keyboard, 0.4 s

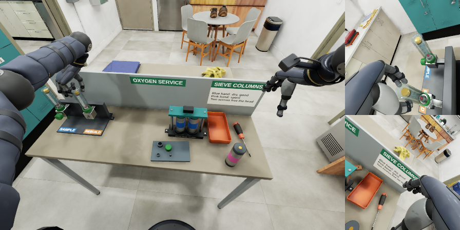R 325 312 350, 0 100 0, 8 0 100, 96, tips 15 -12 123, 21 106 124, 4 106 125, -13 107 122, -28 104 102. L -439 411 518, 0 100 0, 83 0 56, 34, tips 15 -22 124, 23 -70 125, 6 -71 125, -10 -40 66, -22 -39 59. Base. Camera 1514, 0 74 67, 100 0 0

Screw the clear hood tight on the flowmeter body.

L> e4 x2 thumb 0 3 0 index 1 -2 0 middle 0 1 1
